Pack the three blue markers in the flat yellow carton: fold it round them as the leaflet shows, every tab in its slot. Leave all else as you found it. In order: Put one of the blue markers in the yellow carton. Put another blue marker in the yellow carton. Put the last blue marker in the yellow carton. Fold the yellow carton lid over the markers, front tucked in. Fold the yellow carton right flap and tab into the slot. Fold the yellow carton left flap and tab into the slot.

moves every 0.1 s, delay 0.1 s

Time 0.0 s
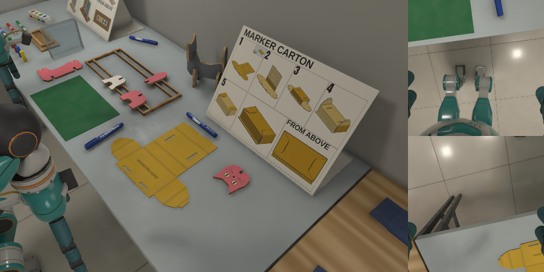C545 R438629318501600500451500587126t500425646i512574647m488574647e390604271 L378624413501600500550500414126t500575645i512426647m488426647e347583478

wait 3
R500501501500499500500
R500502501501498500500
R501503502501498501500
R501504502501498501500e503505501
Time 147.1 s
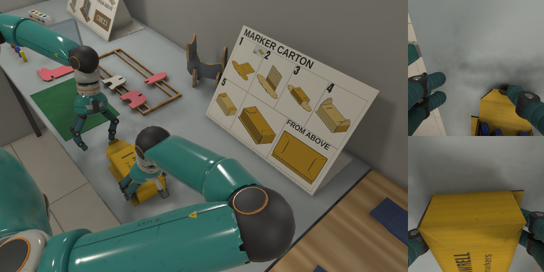C545 R458673378478593530420500440080t500448645i512546647m488546646e512596302 L417671414497596473581518556066t500542645i512460647m488459647e351606460

L502502496
hold
hold
Lt500500501
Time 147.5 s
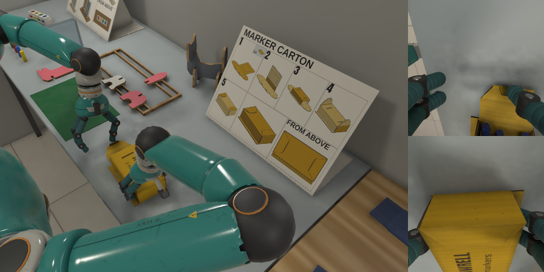C545 R458673378478593530420500440080t500448645i512546647m488546646e512596302 L418671413496597474581518556066t500542645i512460647m488459647e354607460

hold
hold
Lt500499500
hold
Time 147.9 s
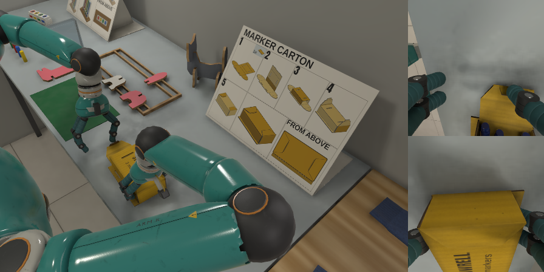C545 R458673378478593530420500440080t500448645i512546647m488546646e512596302 L418671413496597474581518556066t500542646i512460647m488459647e354607460

L501501499
L502502497500500501500
L503504495501500501500
L504505494502501502500
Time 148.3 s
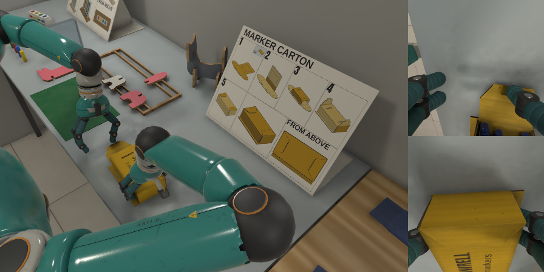C545 R458673378478593530420500440080t500448645i512546647m488546646e512596302 L419672413496597475580518557065t500542646i512459647m488459647e355607460

L504505494502501502500
L504506495502501502500
L503506496502500502500
L501506496
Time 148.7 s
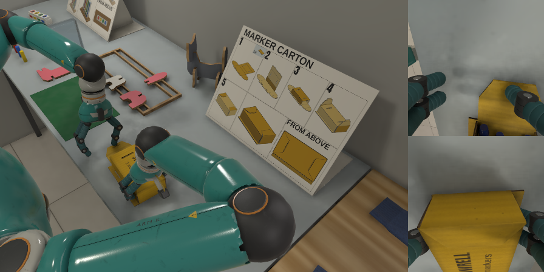C545 R458673378478593530420500440080t500448645i512546647m488546646e512596302 L420673411493598479580518557064t500540645i512460647m488459647e360607461

L500505497t500502500
L498501500497501501500t500503500
R500501500 L496496503496501500500
R500500500501500501500 L494493508496501498500t500502501
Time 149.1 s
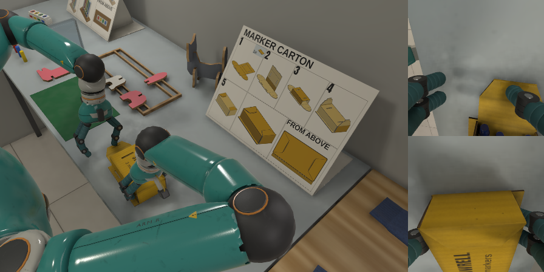C545 R458673378477593530420500440080t500448645i512546647m488546646e512596302 L420673411493597479580518557065t500542645i512460647m488459647e360607460

R500500500502500501500 L492493511495501497500t500502501
R500499499502500501500 L491499512495500498500
R501498499502500502500 L492504511496500498500t500499500
R501498500 L495505507
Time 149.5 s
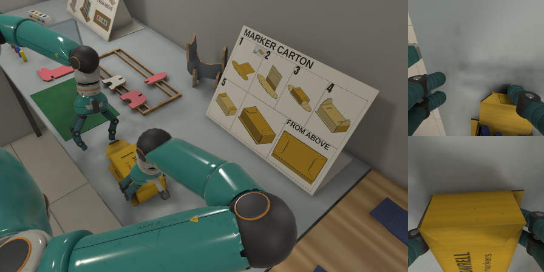C545 R458673377476592532420500440080t500448645i512546647m488546646e513596301 L416671416497596472581519556067t500544646i512460647m488459647e351607460

hold
hold
L500500500
hold
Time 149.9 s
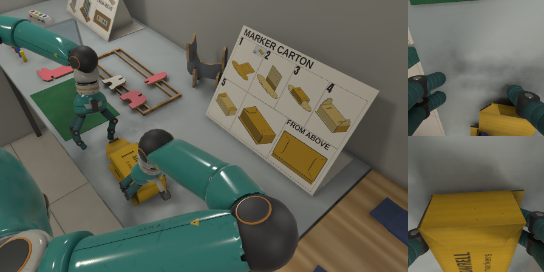C545 R458673378475591533420500440080t500448645i512546647m488546646e513597299 L416672417497596471581519555066t500542646i512460647m488459647e348607460

hold
L502502497500500499500e504497499
Re499498501 L505504493
L506503492499500499500
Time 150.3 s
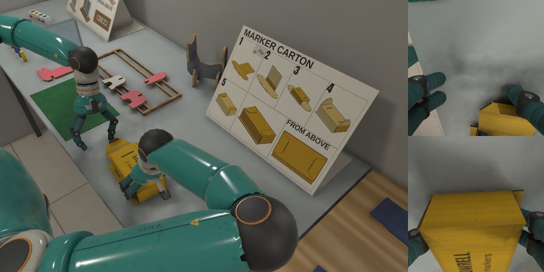C545 R458673378475591533420500440080t500448645i512546647m488546646e513597299 L416673416498596471581518555066t500542646i512460647m488459647e348607460

L505502493498500499500
R499501500 L504498494
R499501501499500499500 L505494494
R499502501498500498500 L506489493
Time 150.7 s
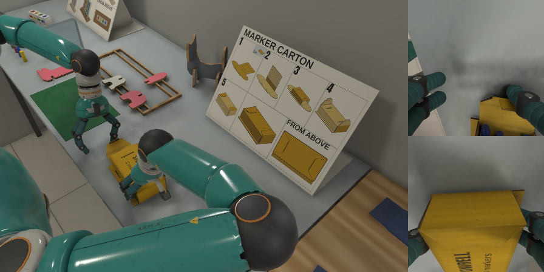C545 R458673377475591532420500440080t500448645i512546647m488546646e513596300 L418673413499595470582518555066t500542646i512460647m488459647e351607460

R499502501498500498500 L506485492
L507483490
L508482488
L510483487
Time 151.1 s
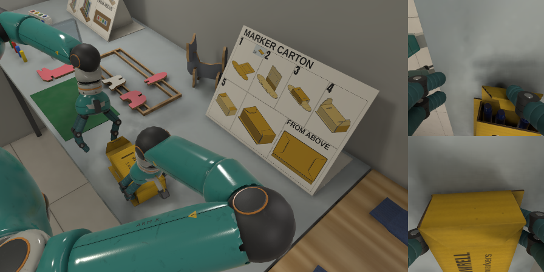C545 R458673378477593530420500440080t500448645i512546647m488546646e512595302 L421666409499595470582518555065t500542646i512460647m488459647e355605460

L511485486501500501500
R500502501 L512488484502500502500
L512491484502501502500
L513495483502501501500
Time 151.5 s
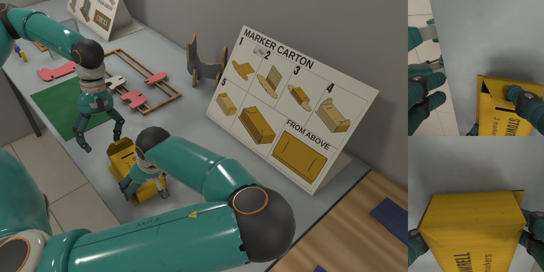C545 R458673378477593530420500440080t500448645i512546647m488546646e512595302 L426660402497596472581519555066t500542646i512459647m488459647e363603459

L513498483503500502500
L510499487
L507499491
L505500494
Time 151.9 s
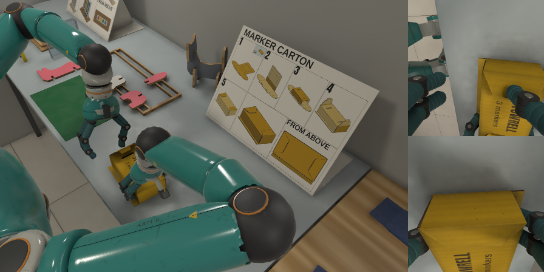C545 R458673378477593530420500440080t500448645i512546647m488546646e512596302 L431659396495597475581519556066t500542646i512459647m488459647e375601457

L504501494
L504501495t500500499
L503502496
L502503498
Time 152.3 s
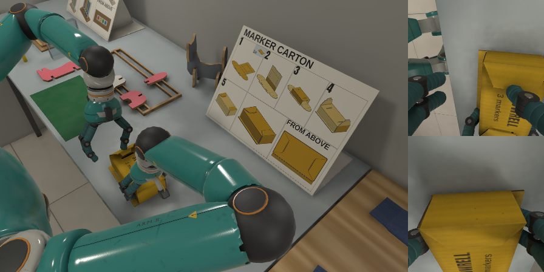C545 R458673378477593530420500440080t500448645i512546647m488546646e512596302 L433659394495597475581518556065t500542645i512459647m488459647e378601456

L500504500t500501500
L500505500
L500505501
L499504501t500501501
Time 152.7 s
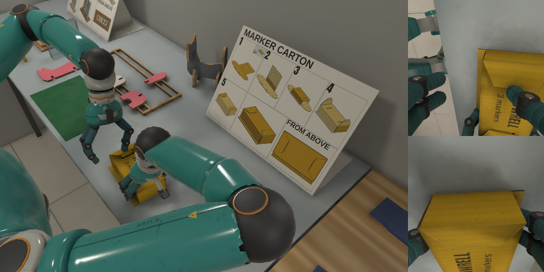C545 R458673378477593530420500440080t500448645i512546647m488546646e512596302 L433660393496597475581518556065t500542645i512459647m488459647e379602456

L499504501
L500504501
L500504500
hold
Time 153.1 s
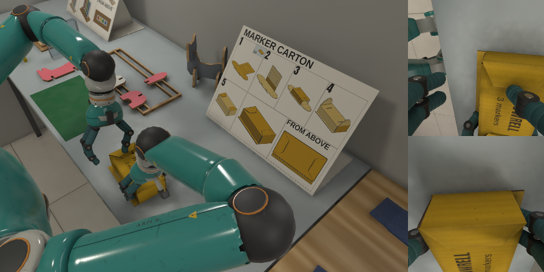C545 R458673378477593530420500440080t500448645i512546647m488546646e512596302 L433661393496597475581518556065t500542645i512459647m488459647e379603457

Lt500502501
hold
hold
Lt500501500
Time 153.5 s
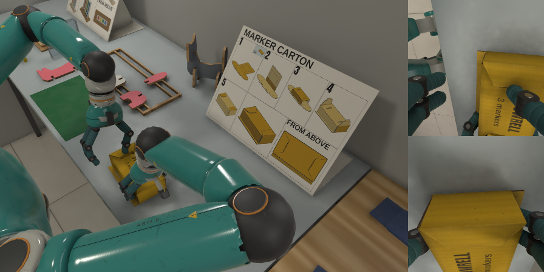C545 R458673378477593530420500440080t500448645i512546647m488546646e512596302 L433662393496597475581518556066t500542646i512459647m488459647e379603457

hold
hold
L500502501
L500504501
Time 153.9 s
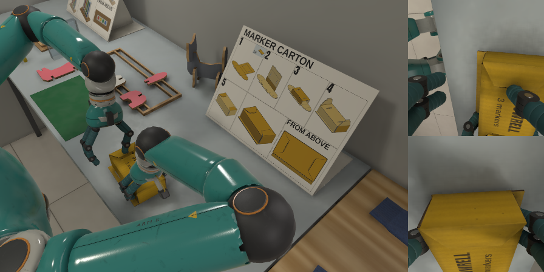C545 R458673378477593530420500440080t500448645i512546647m488546646e512596302 L433662393496597475581518556066t500542646i512459647m488459647e379603457

L500505501
L500506501t500502500
L499502501
L498497501
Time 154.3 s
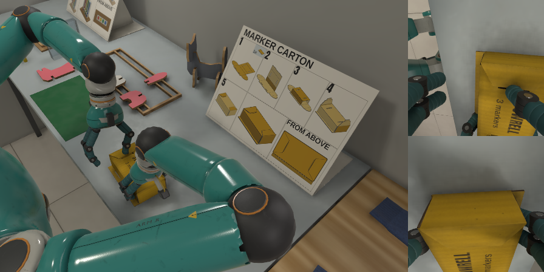C545 R458673378477593530420500440080t500448645i512546647m488546646e512596302 L433663393496597475581518556065t500541645i512459647m488459647e379603457

L499492502t500502500
R500501500 L499487502t500500499e496489499
L499489501t500499500e497491499
hold
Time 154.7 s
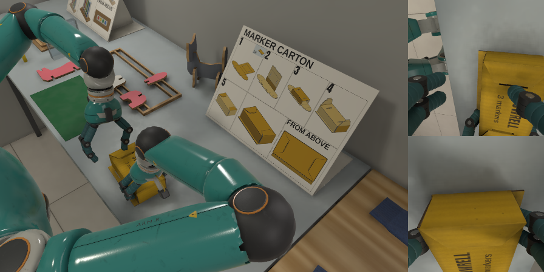C545 R458673378477593530420500440080t500448645i512546647m488546646e512595302 L432659394496597475581518556067t500543645i512459647m488459647e378601456

hold
hold
R500500500t500511500i500490499m500491500 L497497504
R500499500t500502500i500498500m500499500 L494494508
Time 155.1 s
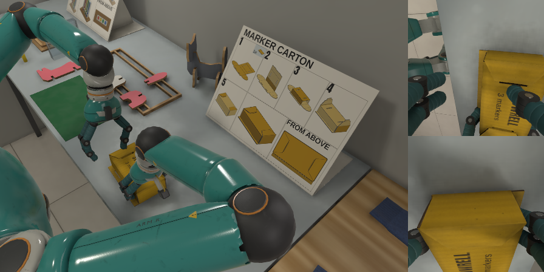C545 R458673378477593530420500440080t500448645i512546647m488546646e512596302 L432658394495597475581519556066t500542646i512459647m488459647e378601456

Rt500499500i500501500m500501500 L491491512
R500496500t500497500i500502500m500502500 L489489515
R501481499t500497500i500503500m500503500 L487487517
R503465496t500495500i500507500m500508500e496483485 L487485519
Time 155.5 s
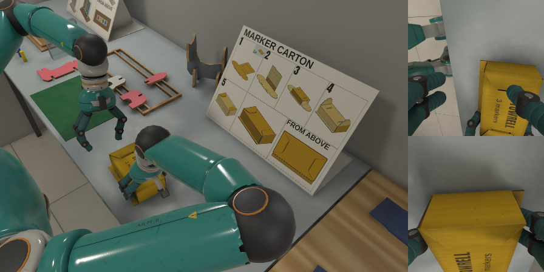C545 R458671378477593530420500440085t500446645i512548647m488548646e512595302 L428654400495597475581519556066t500542646i512459647m488459647e371599458

R513459483t500491500i500512500m500512500e495482466 L487486517
R523459470t500495500i500510500m500510500 L489488515
R523467468 L492492511
R518476474 L495494507
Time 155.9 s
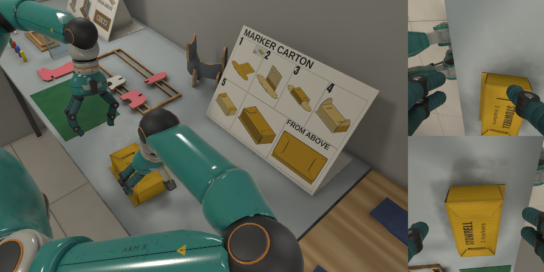C545 R465654369478592531419500441103t500439645i512558647m488559647e510589287 L423648407496597475581518556066t500542646i512459647m488459647e361597458

R511488486 L497497504
R504497496
hold
hold
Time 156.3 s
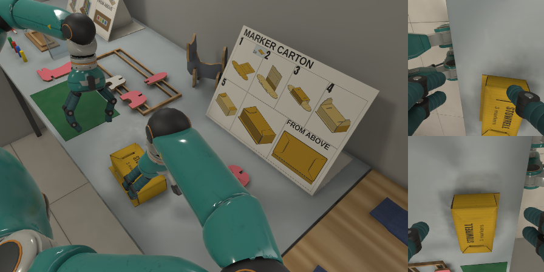C545 R468649363478593531420500440103t500439645i512559647m488559647e508589276 L421647409495597475581519556066t500542646i512459647m488459647e359597458

R500500500
hold
hold
hold
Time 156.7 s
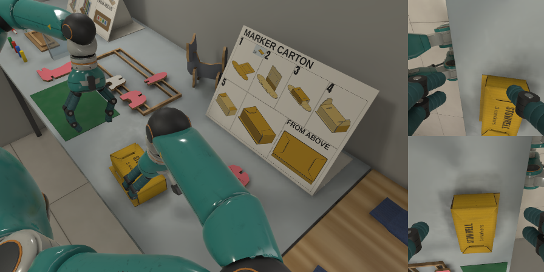C545 R468649363478593530420500441103t500439645i512559647m488559647e508589276 L422647409495597475581519556066t500542646i512459647m488459647e359597458

hold
hold
hold
hold
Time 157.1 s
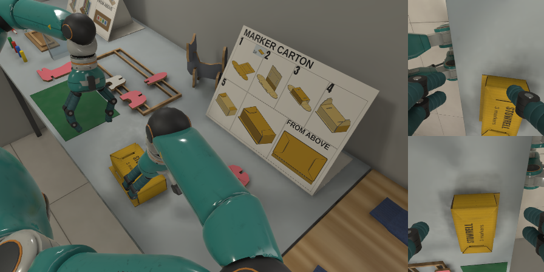C545 R468649363478593530420500441103t500439645i512559647m488559647e508589276 L422647409495597475581519556066t500542646i512459647m488459647e359597458

done
